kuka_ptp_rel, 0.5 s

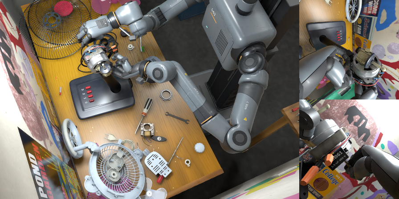R joints 44 13 -21 109 -8 -77 20, 675 -88 390, 64 -10 -77, 76 22 61, 0, tips 15 43 121, 24 50 124, 6 49 121, -14 43 56. L joints 55 67 -48 131 49 -44 -153, 594 9 386, 58 -80 17, -30 -1 95, 4, tips 17 -32 107, 25 -61 109, 6 -44 74, -13 -40 67. Torso joints 589. Base. Camera 675 587 1384, -16 -35 -93, -94 33 4

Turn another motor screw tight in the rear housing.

R: PTP_REL {A1 0.01, A2 0.01, A3 0.02, A4 -0.09, A5 0.03, A6 0.06, A7 0.00}
R: GRIP(0.2)
L: PTP_REL {A1 1.95, A2 -2.17, A3 -0.84, A4 -1.76, A5 0.05, A6 -1.07, A7 0.02}
L: GRIP(4.1)
